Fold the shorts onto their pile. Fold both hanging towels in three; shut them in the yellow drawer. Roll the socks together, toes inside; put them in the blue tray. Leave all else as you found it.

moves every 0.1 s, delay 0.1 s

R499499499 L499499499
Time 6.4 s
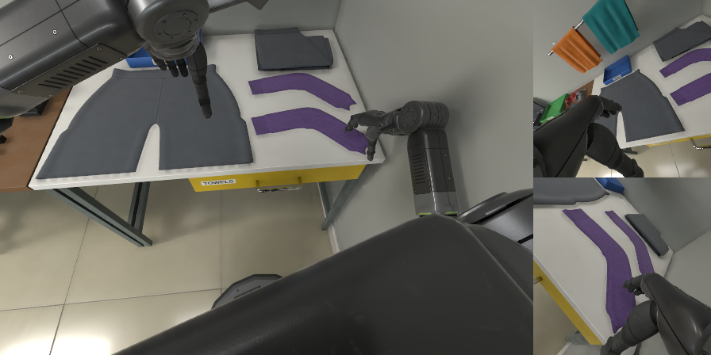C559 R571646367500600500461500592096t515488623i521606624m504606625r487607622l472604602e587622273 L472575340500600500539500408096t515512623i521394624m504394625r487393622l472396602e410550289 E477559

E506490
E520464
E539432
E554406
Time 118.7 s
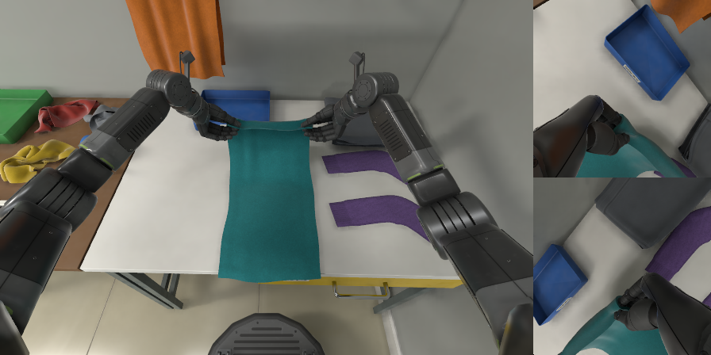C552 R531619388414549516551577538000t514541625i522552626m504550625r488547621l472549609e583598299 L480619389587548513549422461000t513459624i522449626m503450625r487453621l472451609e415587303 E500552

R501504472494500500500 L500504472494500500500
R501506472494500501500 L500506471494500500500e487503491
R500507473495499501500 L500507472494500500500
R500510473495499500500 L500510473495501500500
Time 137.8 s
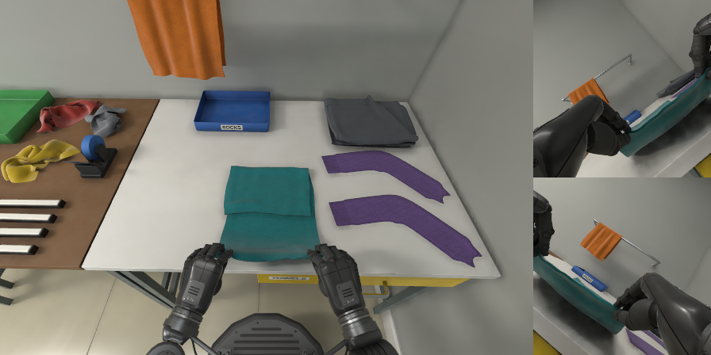C552 R530642303478561576483421559000t516540625i522553627m503552626r488547622l472549609e569611182 L479641304524561575482579441000t514461625i522448626m501449626r488453622l472451610e400613210 E500552

Le482496532
L501500501500501500500e484496532
Le486495532
R500499502 L500499502499500500500e489495529
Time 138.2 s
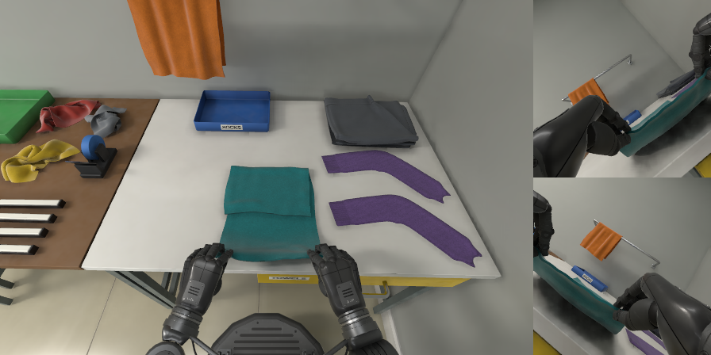C552 R530641303478561576483421559000t516540625i522553627m503552626r488547622l472549609e569611182 L479641303524561575481579442000t514461625i522448626m501449626r488453622l472451610e392612223 E500552

R500496504498500499500 L500496504498500501500e494496518
R500492508496500498500 L501492507496500502500e497498508
R501485513493500498500 L501485512492499502500e499499506
R501480519489501497500 L501479519489498503500e499500511
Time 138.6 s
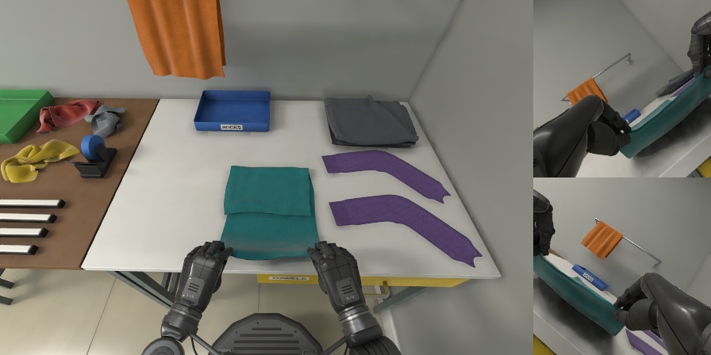C552 R529640304479564574482423561000t516540625i522553627m503552626r488547622l472549609e569612183 L479640305523564574481577439000t514461625i522448626m501449626r488453622l472451610e389610232 E500552

R500477524486502496500t501523492 L501475525487498504500e501502520
R500476528485502496500t501523491 L501476528485499504500e504504530
R500479530484501496500t502526489i497484493m502493496e496531548 L502479530484499504500t506463481e506504537
R500483530484501496500t502529487i497482493m502492496e506531562 L502483530485499505500m504512493e510503542
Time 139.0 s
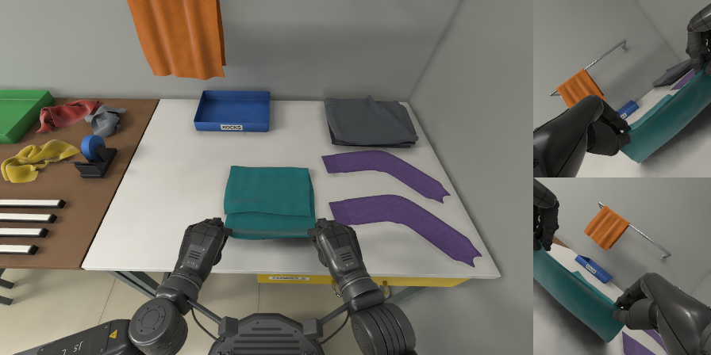C552 R529631313484577562480436575000t516540626i522554627m503552626r488547622l472549609e566620193 L479631314518577561479564426000t514461625i522448626m501449626r488453622l472451610e390611241 E500552

R501487532485502496500t503532485i498480492m501491496e512527572 L502487532485499505500e511501545
R502490534485502496500t505535482i501477490m500490495e514521580 L502491533485499504500e513499546
R501492535485501496500t505538479i500477489m501489494e515511583 L501492535485498504500e514495546
R500493536485501497500t504538480e516502585 L501492537485498504500
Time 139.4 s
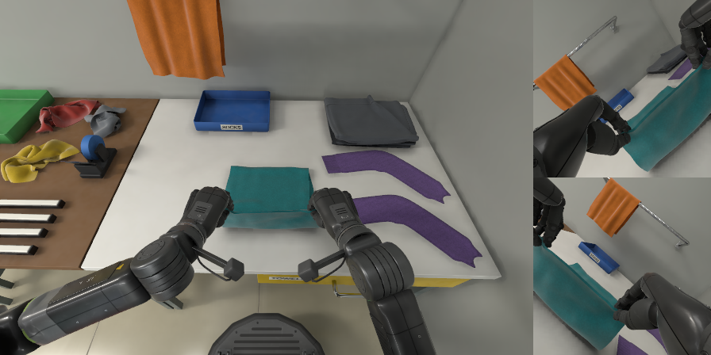C552 R529626326489590543479455587000t515540625i521553626m503551626r488547622l472549609e569632222 L479626326511590543477544414000t514460625i522449626m509449627r488453622l472451610e395612259 E500552

R501495537485502497500t504538480e510494578 L501494537485499503500
R501497536485502496500e506488571 L502496536485499503500
R500499535485502496500e503484562 L501500535486498503500
R501504534486502497500e498483551 L501505533486498503500
